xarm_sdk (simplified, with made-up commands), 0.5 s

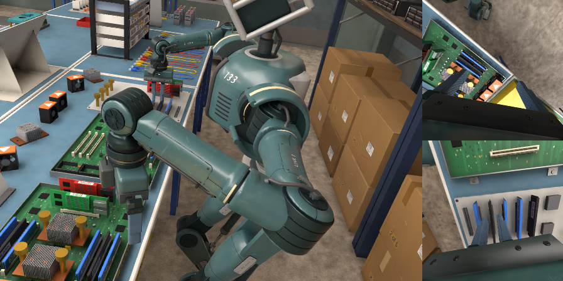R 297 -440 73, 0 2 -100, 100 -9 0, 20. L 350 408 219, 0 0 -100, -26 97 0, 110. Base. Camera 312 913 679, -16 -85 -50, -99 12 12
right.set_servo_cartesian([297.4, -440.3, 73.0, -179.8, -1.0, 84.9])
right.set_gripper_position(152)
left.set_servo_cartesian([350.4, 408.0, 218.6, -179.8, -0.2, -165.0])
left.set_gripper_position(850)
base.move(0.0, 0.0, 0.0)

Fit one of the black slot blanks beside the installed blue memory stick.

right.set_servo_cartesian([285.5, -470.0, 56.9, -179.7, -0.7, 77.7])
left.set_servo_cartesian([350.8, 407.9, 218.5, -179.9, -0.1, -165.0])
base.move(-0.2, 0.1, 0.0)
